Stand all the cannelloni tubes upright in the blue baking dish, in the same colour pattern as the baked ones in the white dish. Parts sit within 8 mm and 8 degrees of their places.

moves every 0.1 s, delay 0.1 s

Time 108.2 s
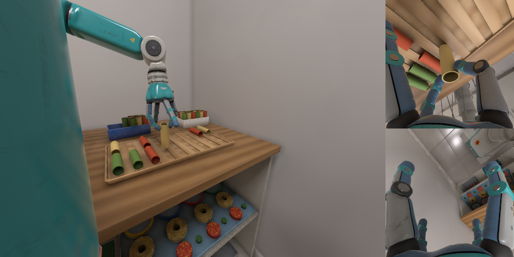C517 R603470246499600500437499578126t500427623i572500623m500572623r428500623e589412175 L480525345510599486584500554023t500518623i593500611m500482624r406500610e408453330 E550517

L464470530499487499500r501500501e478500479
L455483537499484499500
L453494539499483499500
L451498541499482499500
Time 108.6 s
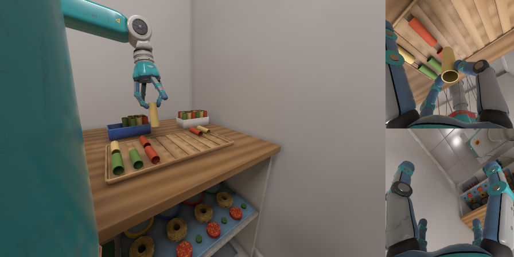C517 R603470246499600500437499578126t500427623i572500623m500572623r428500623e589412175 L464514358514598487571499570023t500519623i593500611m500482624r406500611e399453321 E550517

L451498540499483499500r499500499
L450498540499483499500e497502498
L451499540499482499500e500504502
L452498541500482499500m500502499r501500500
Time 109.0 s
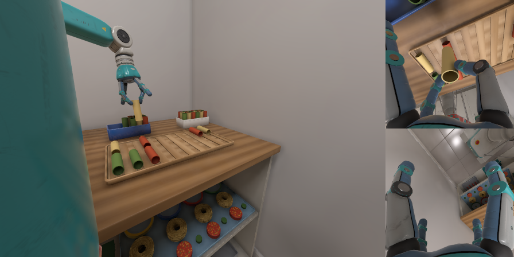C517 R603470246499600501437499578126t500427623i572500623m500572623r428500623e589412175 L443514377520597489550500587023t500519623i593500611m500482624r406500610e397454320 E550517

L452498540500483500500
L454498539500483499500
L458499534500485499500
L468499526500489500500
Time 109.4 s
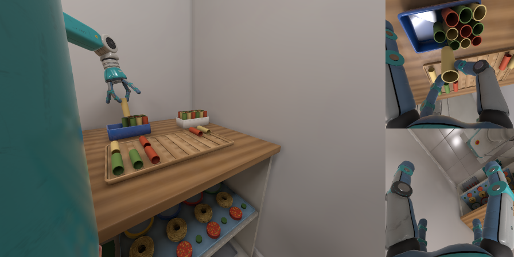C517 R603470246499600501437499578126t500427623i572500623m500572623r428500623e589412175 L423513394524597494526500597023t500519623i593500611m500482624r407500611e403454327 E550517

L480498517500493500500
L491498507500496500500
hold
L499499500
